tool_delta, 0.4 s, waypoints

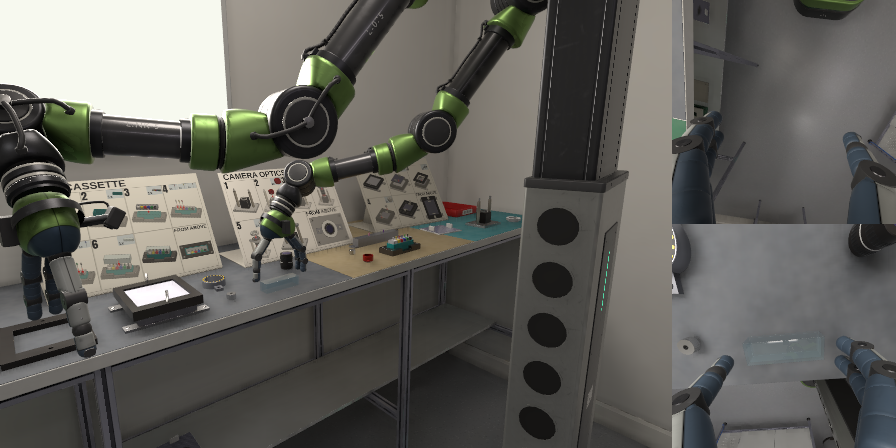R -144 332 982, 0 100 0, 76 0 64, 112, tips 0 -65 145, 12 64 146, -12 64 147. L -322 213 447, 0 100 0, 75 0 -66, 126, tips 0 75 145, 12 -74 147, -12 -74 147. Base. Camera 379, 0 21 98, 100 1 0

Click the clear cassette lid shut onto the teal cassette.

R500500527499501500501t500500500i500500500m500500500 L500500500 B500500500
